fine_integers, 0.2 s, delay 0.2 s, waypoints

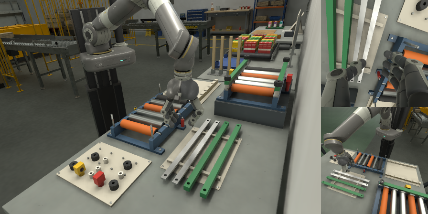R 703 134 123, -8 0 -100, -73 -68 6, 46, tips 0 -35 176, 30 33 178, 0 33 178, -30 33 178. Base. Camera 1299 -231 538, -81 38 -45, 46 89 -8
70298,13355,12295,28523,-12346,-1074,4555,0,-3547,17563,3034,3345,17841,0,3338,17817,-3034,3332,17829,0,0,0

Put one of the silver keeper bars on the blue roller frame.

72402,15130,6167,26761,-15297,-548,4609,0,-3546,17562,3034,3299,17835,0,3296,17811,-3034,3289,17825,0,4,1
